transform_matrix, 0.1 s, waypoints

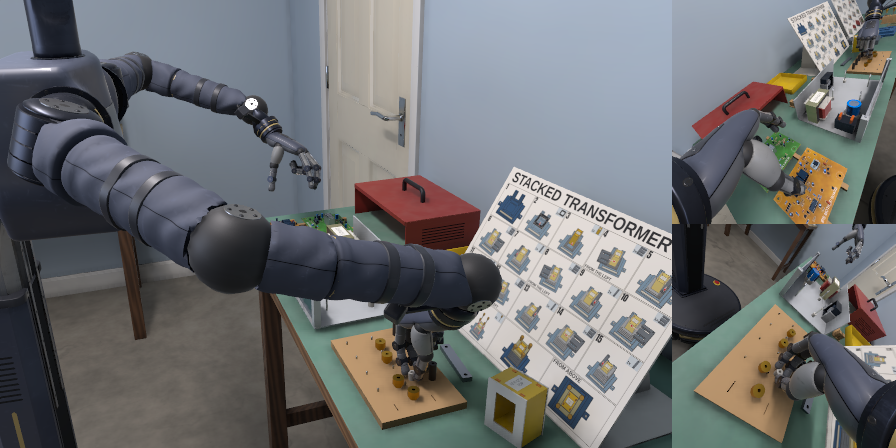R 539 -352 849, 0 0 -100, -17 98 0, 1, tips 15 40 123, 24 61 125, 6 52 124, -10 40 63, -21 39 58. L 468 298 952, -8 -39 -92, -86 49 -13, 91, tips 15 6 124, 24 -100 125, 6 -100 125, -10 -40 66, -22 -39 59. Base. Camera 244 -1076 1397, 22 90 -37, 97 -24 -2
right matrix: -0.985 -0.174 0.003 0.539 -0.174 0.985 -0.004 -0.352 -0.003 -0.005 -1.000 0.849; gripper: 0.001; thumb: 0.015 0.040 0.123; index: 0.024 0.061 0.125; middle: 0.006 0.052 0.124; ring: -0.010 0.040 0.063; little: -0.021 0.039 0.058
left matrix: -0.507 -0.859 -0.079 0.468 -0.778 0.495 -0.387 0.298 0.371 -0.135 -0.919 0.952; gripper: 0.091; thumb: 0.015 0.006 0.124; index: 0.024 -0.100 0.125; middle: 0.006 -0.100 0.125; ring: -0.010 -0.040 0.066; little: -0.022 -0.039 0.059
base: 0.000 0.000 0.000

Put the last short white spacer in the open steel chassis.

right matrix: -0.985 -0.174 0.004 0.539 -0.174 0.985 -0.004 -0.352 -0.003 -0.005 -1.000 0.858; gripper: 0.000; thumb: 0.016 0.044 0.122; index: 0.023 0.057 0.125; ring: -0.010 0.040 0.060; little: -0.021 0.040 0.056
left matrix: -0.507 -0.858 -0.078 0.469 -0.778 0.495 -0.387 0.298 0.371 -0.135 -0.919 0.952; index: 0.024 -0.099 0.125; little: -0.021 -0.039 0.059
